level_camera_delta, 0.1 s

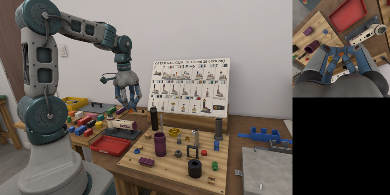R -103 265 714, 0 100 -1, 27 0 96, 7, tips 0 -12 157, 15 0 157, 0 15 157, -15 0 157. Base. Camera 446, -3 31 95, 99 11 0

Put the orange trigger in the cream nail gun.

R463498541501500500493t500506497i490500494m500489494r511500494 B500500500
